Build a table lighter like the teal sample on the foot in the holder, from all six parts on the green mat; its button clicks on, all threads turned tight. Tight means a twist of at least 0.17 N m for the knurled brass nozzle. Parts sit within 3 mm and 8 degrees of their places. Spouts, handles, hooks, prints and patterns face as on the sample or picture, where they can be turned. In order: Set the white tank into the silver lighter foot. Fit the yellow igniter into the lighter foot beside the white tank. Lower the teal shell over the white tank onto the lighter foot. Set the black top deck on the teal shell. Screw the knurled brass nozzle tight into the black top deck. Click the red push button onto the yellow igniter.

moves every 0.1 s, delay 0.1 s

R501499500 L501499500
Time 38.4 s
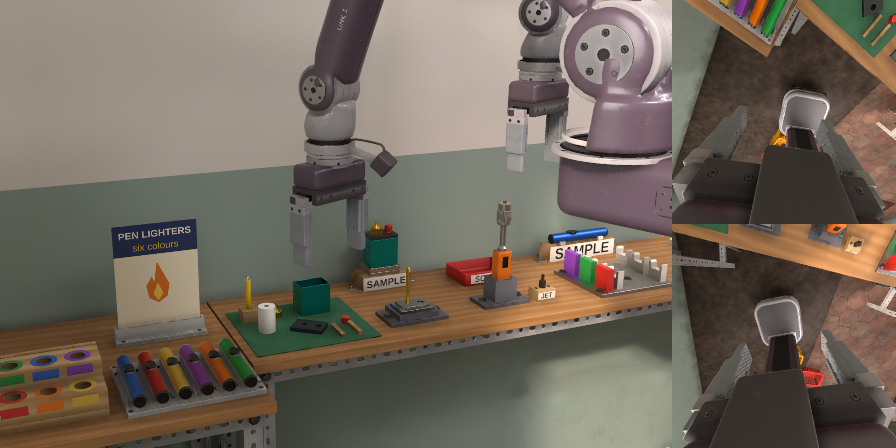C516 R578571583501600500571500571094e607451569 L498593540501600499571500570094e524474521

B504501496
B515504486
R500500500 B530508472
B542511461
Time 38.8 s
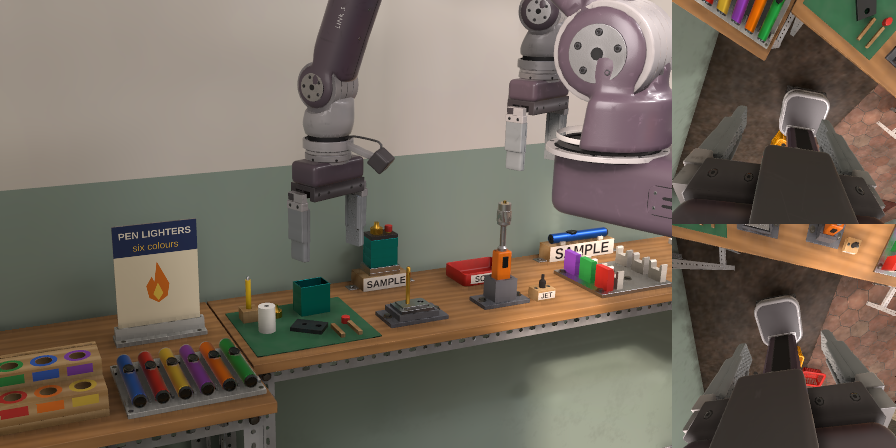C516 R578570585500600500573500569094e605451570 L496592544500600500573500568094e522474524

B548512455
B549512454
B547512456
B537509465
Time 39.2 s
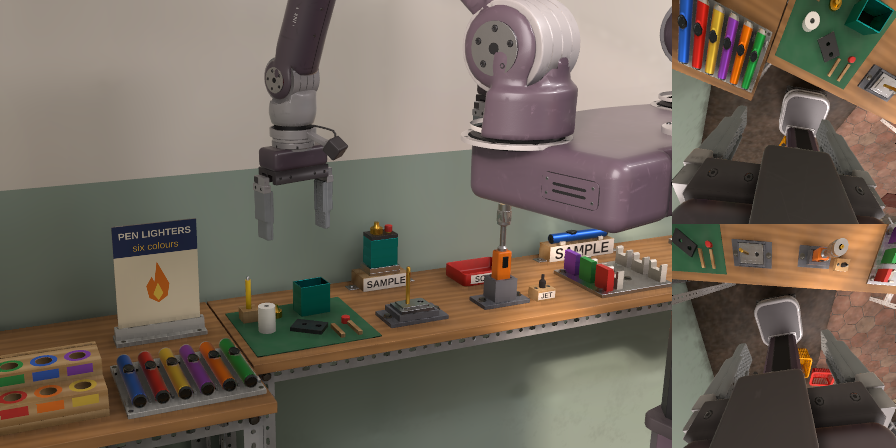C516 R568571606501600499582499557094e595451586 L481594577501600499582500557094e505474554

B523506477
hold
hold
hold
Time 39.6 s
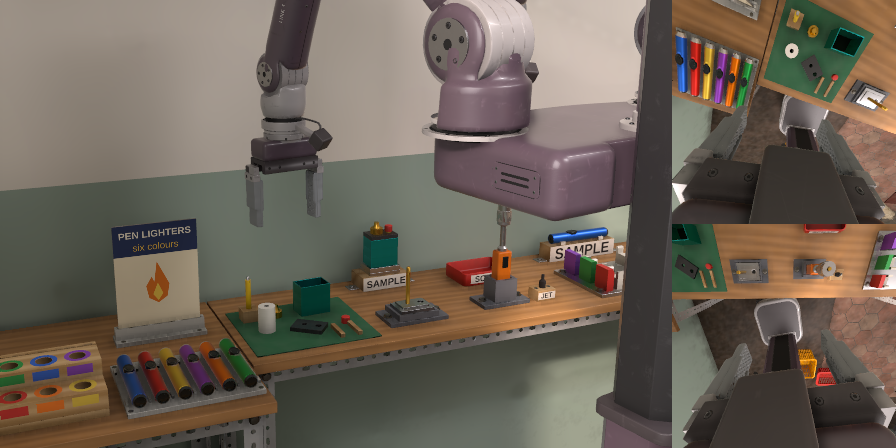C516 R568571610501600499584500554094e593451589 L480593585501600499585500553094e503473561

hold
hold
hold
hold
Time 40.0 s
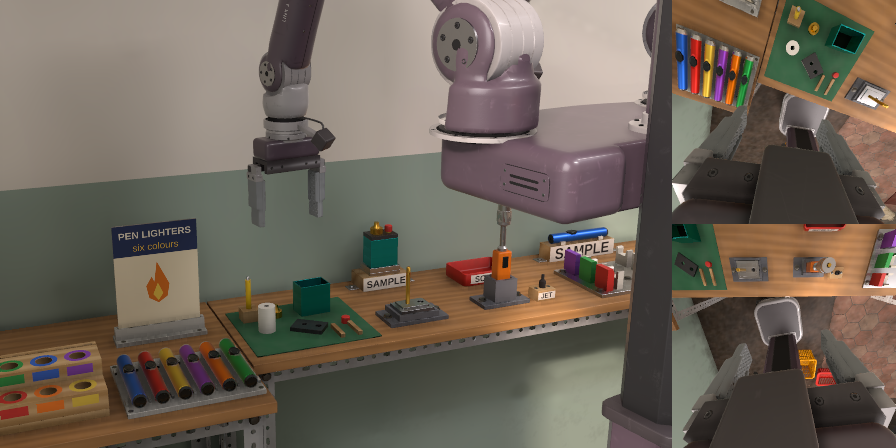C516 R568571610501600499584500554094e593451590 L480593585501600499585500553094e502474561

hold
hold
hold
R509500502 L498504504
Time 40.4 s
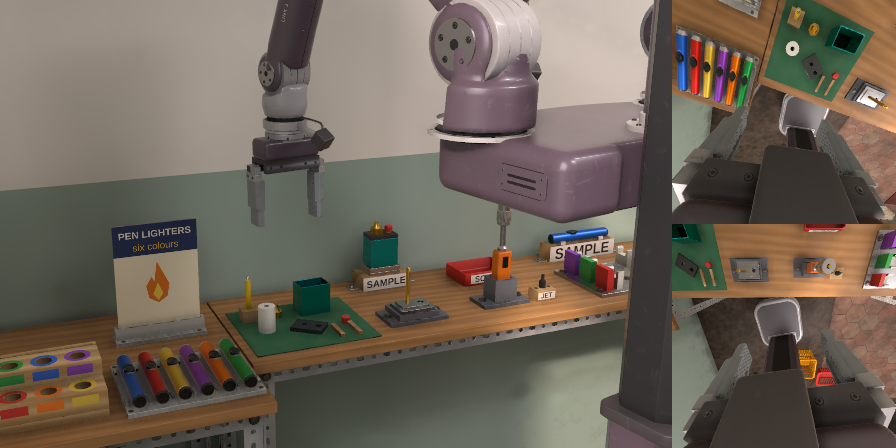C516 R568570610501600500584500554094e593451590 L480593584500600499585500553094e502474561

R518500506 L495511510500499500500
R531500510 L492519516500498500500
R542499513 L490527520500497500481
R550499514 L488533522501496501500
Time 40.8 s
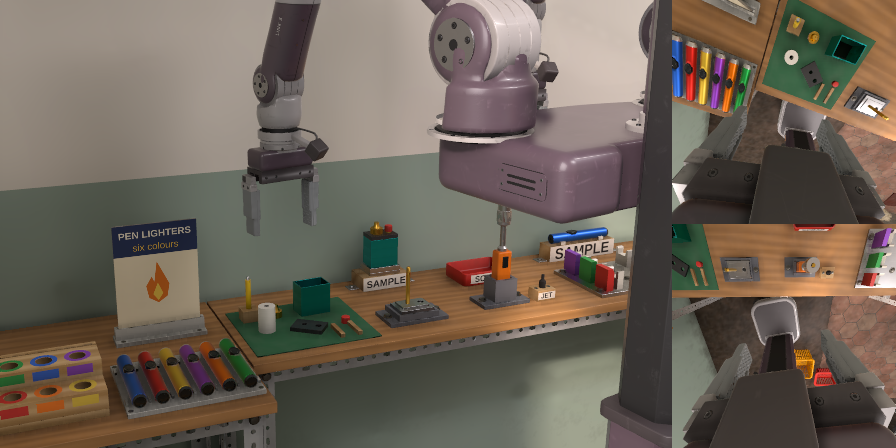C516 R580571614500600499584500554094e599450592 L477601591501600499583500555086e499483566

R553499515 L487538522501495501468
R551500514 L488541521501495501500
R547500512 L490544518501495501491
R535499509 L492541514501496501500
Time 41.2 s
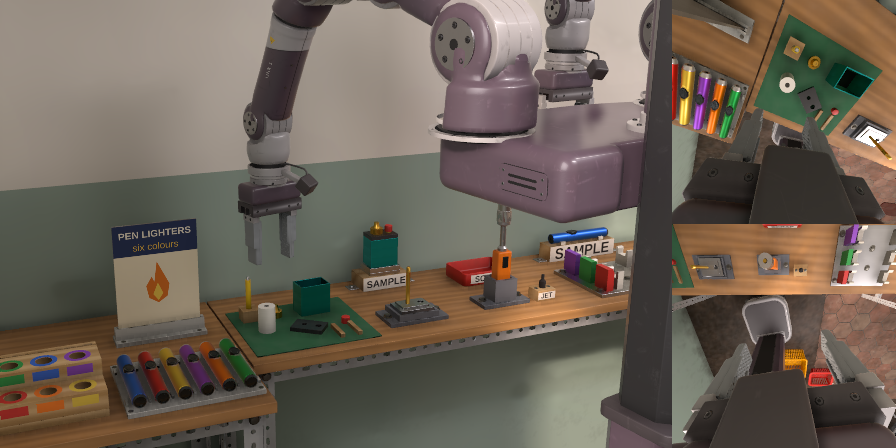C516 R598571619499600499584501554094e608449595 L472616599501600499579500561045e496497571

R524499506 L495537509501497500500
R512499502 L497527504501498500500
L499517500501498501500
R501499499 L500508499
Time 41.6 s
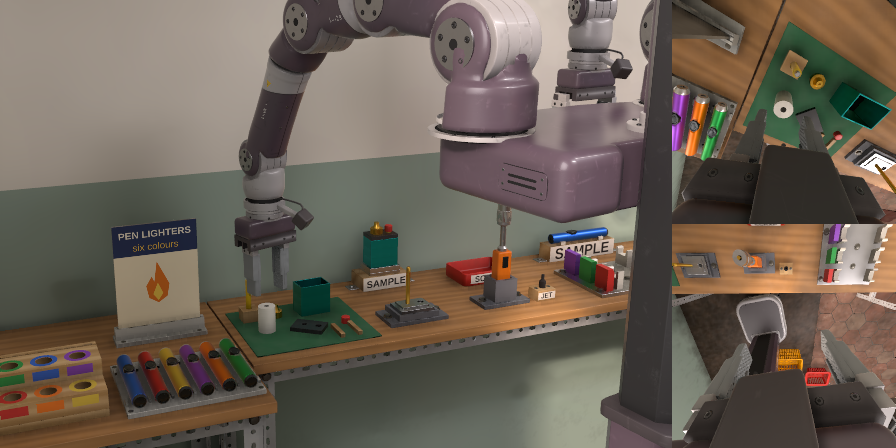C516 R606571621500600499584501554094e614448597 L470631602501600499577500564045e495514574

hold
hold
hold
hold
hold
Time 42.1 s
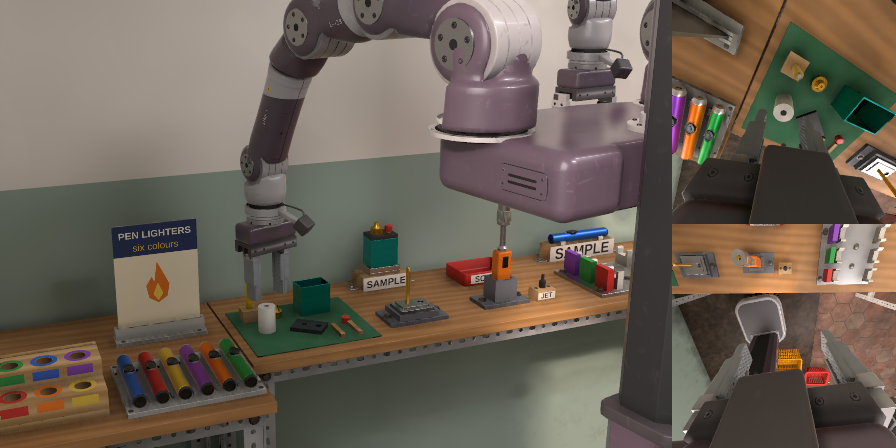C516 R606571621500600499584500554094e614448597 L470632602500600499576500565045e495516574

R501499498 L500498499
hold
R501499499
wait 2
L500505500
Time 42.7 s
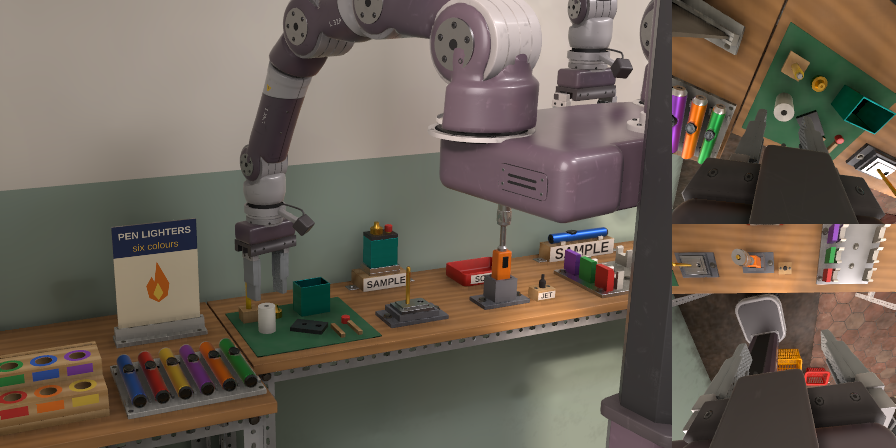C516 R606570621500600499584500554094e614448596 L470632602500600499576500565045e495516574

L500511500
L500518500
L499521500
L500519500
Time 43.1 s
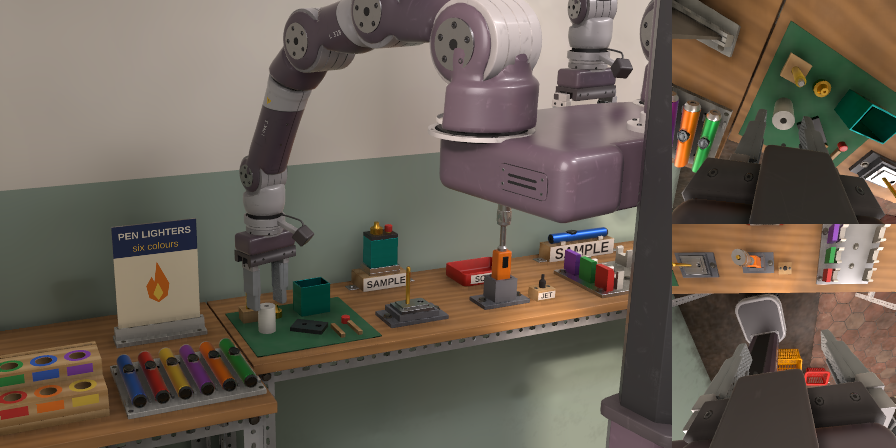C516 R606570621500600499584500554094e614448596 L469639603500600499576500565045e495523574

L501514499
L501507499
L500503499
hold
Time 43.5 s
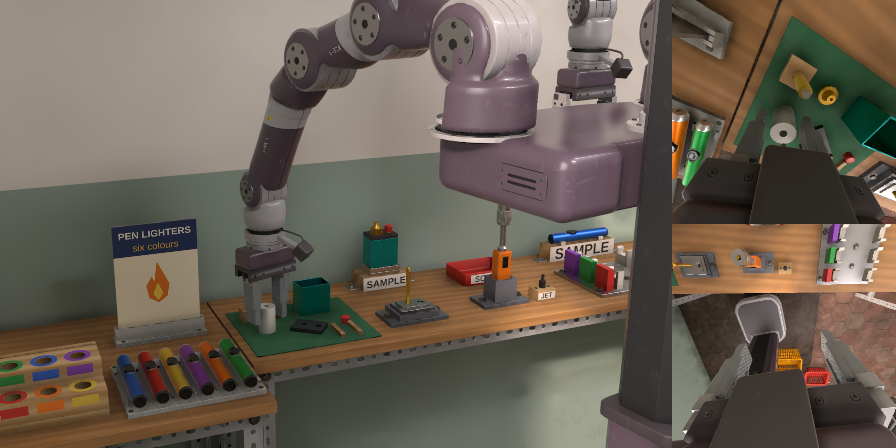C516 R606570621500600499584500554094e614448596 L469643603500600499576500565045e495528574

hold
L500499500500500500473
hold
hold
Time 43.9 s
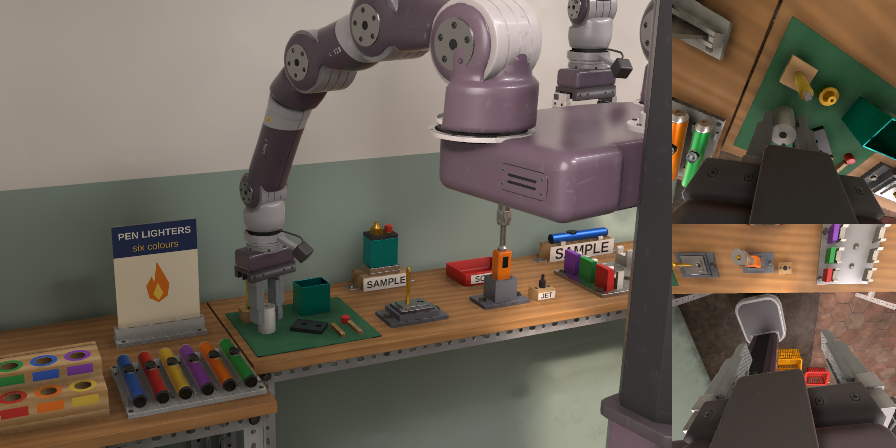C516 R606570621500600499584500554094e614448596 L469643603500600499576500565029e495528574

hold
L501498499
L504492500
L509485501
L520479504
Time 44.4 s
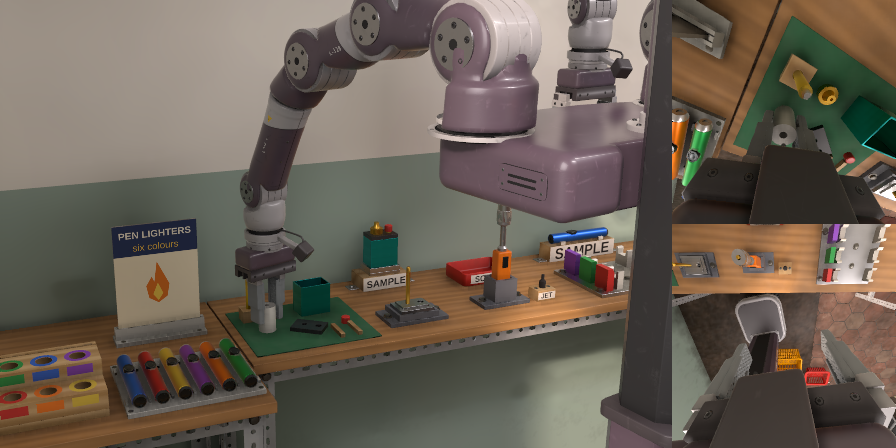C516 R606570621500600499584500554094e614448596 L470642603500600499576500565029e495527574

L532476507
L541474509
L546475510
L548477511
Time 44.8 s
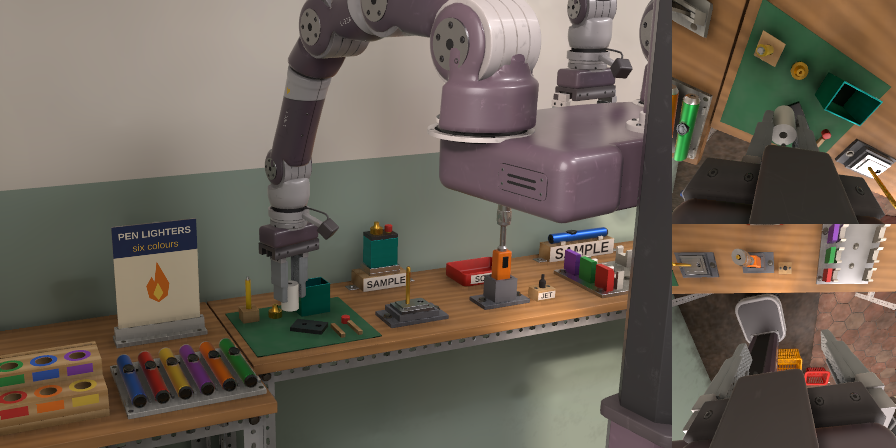C516 R606570621500600499584500554094e614448596 L484631606499600500576501565029e505511580

L550479511
L551480511
L550482511
L551483512
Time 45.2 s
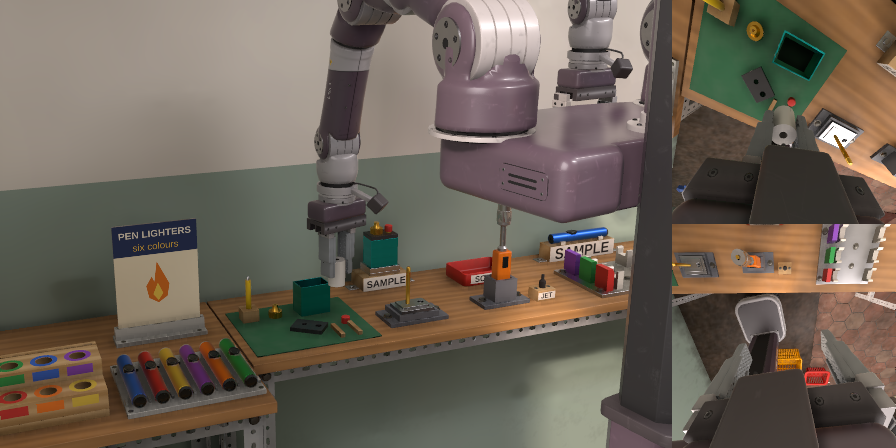C516 R606570621500600499584500554094e614448596 L505623612499600499576501565029e519501584

L550485511
L548488511
L543492510
L532499506
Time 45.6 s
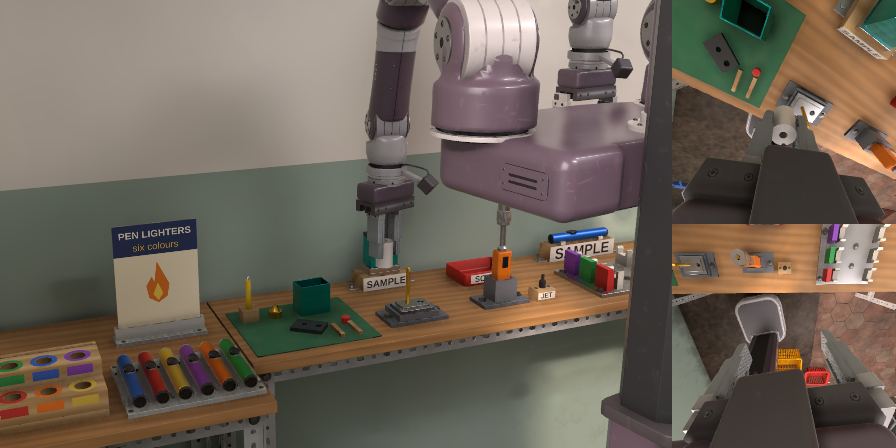C516 R607570621500600499584500554094e614448596 L525617617499600499576501565029e533497587

L519504503
L508504501
hold
L500499499501500499500
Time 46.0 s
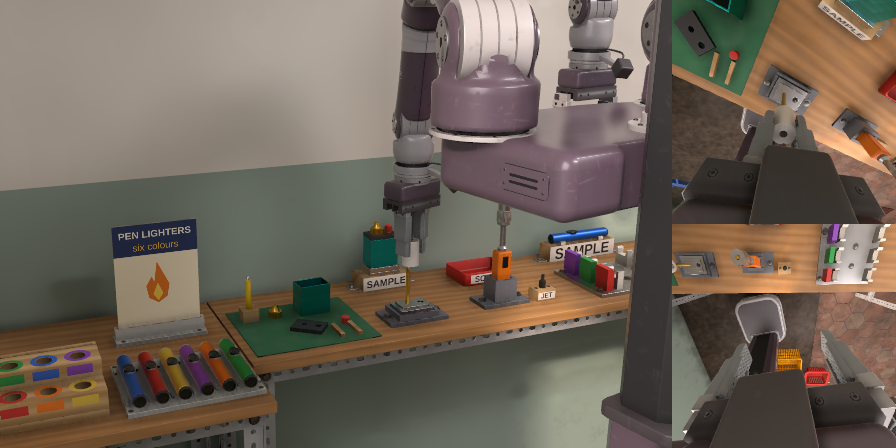C516 R607570621500600499584500554094e614448596 L532618619500600499576501565027e537499588

hold
hold
L498500499
L497501499
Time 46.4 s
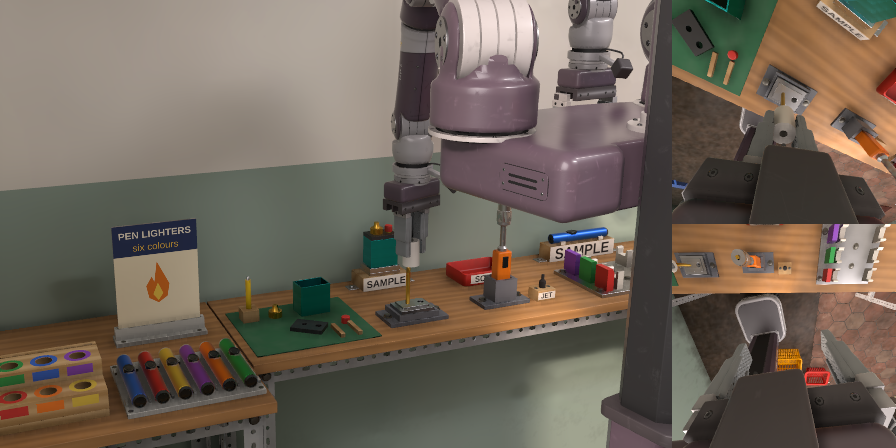C516 R607570621500600499584500554094e614448596 L532618619500600500576500565027e536498587

L498503499
L499505499
L500506499
L500507499
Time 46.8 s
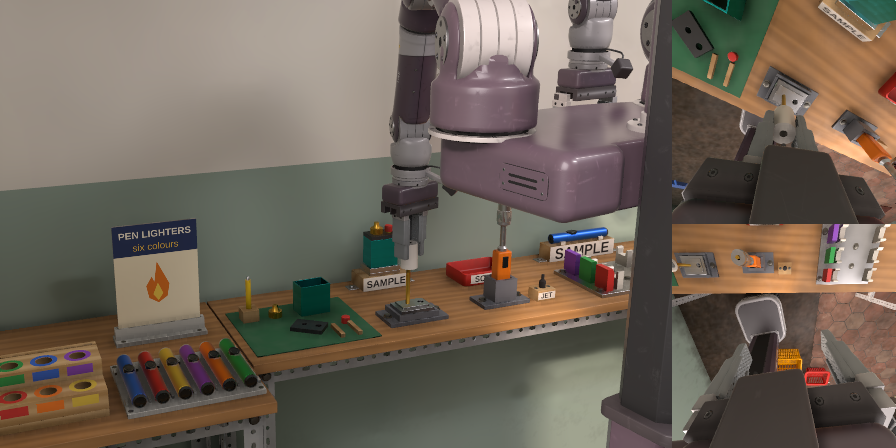C516 R607570621500600499584500554094e614448596 L532620619500600500576500565027e536500588

L500506499
L500505499
hold
hold
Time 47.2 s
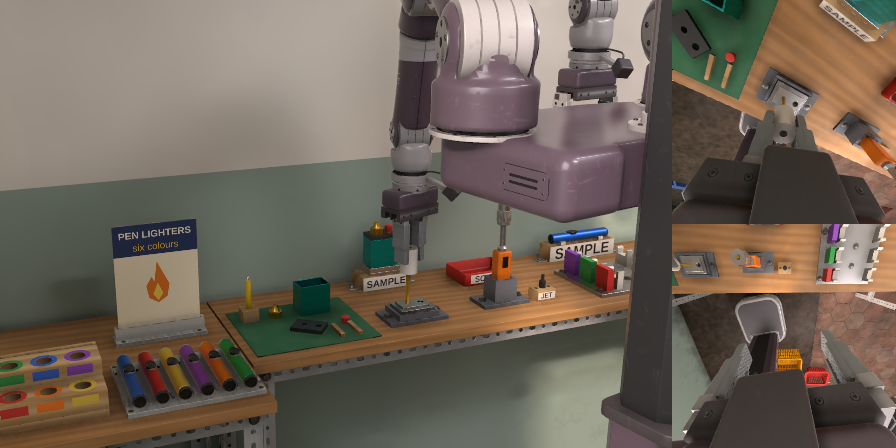C516 R607570621500600499584500554094e614448597 L532622619500600500576500565027e536502588

hold
L499500498
L499497498
hold
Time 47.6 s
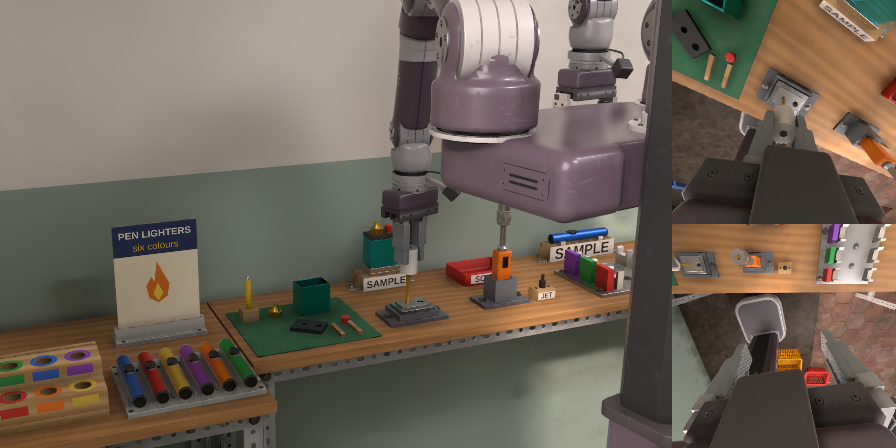C516 R607571621500600499584500554094e614448596 L532622619500600500576500565027e536501588

L500498499
L500502499
L500505499
hold
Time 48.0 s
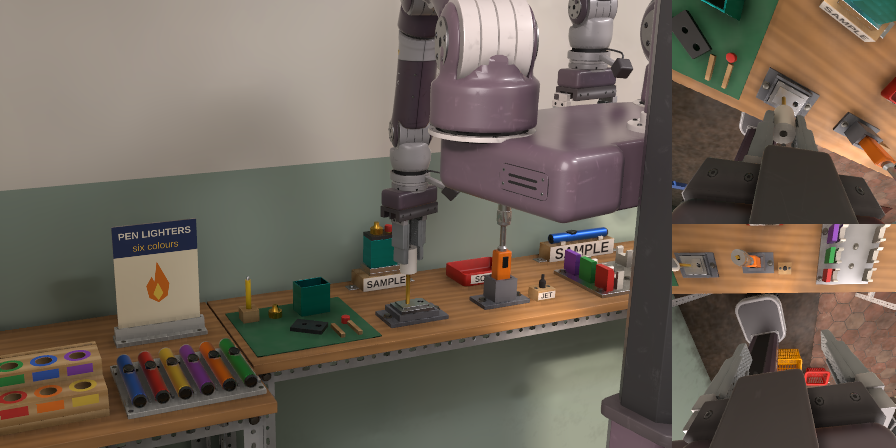C516 R607570621500600499584500554094e614448596 L532622619500600500576500565027e536502588

hold
hold
hold
L500505498
